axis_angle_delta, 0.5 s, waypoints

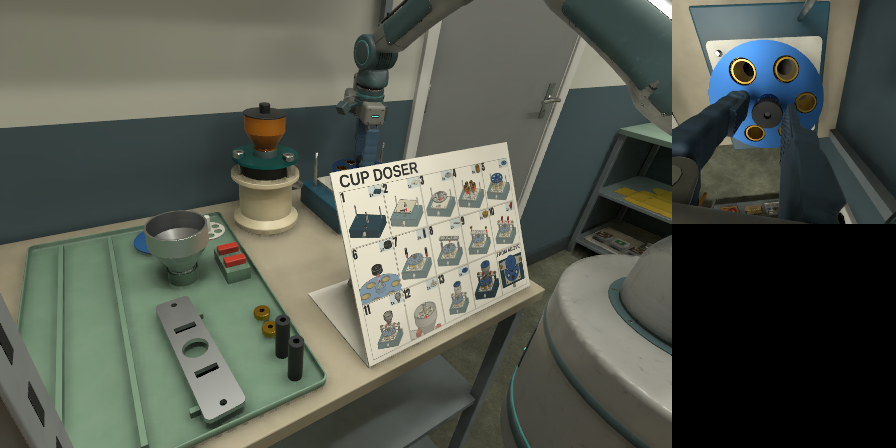R 733 -24 143, 7 -2 -100, 94 -33 7, 43. Base. Camera -3 557 483, 70 -50 -50, -54 -84 8

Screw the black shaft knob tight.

position: -0.5 2.1 0.1; rotation: 0.01 0.00 1.00 65.0
base: 0.0 0.0 0.0
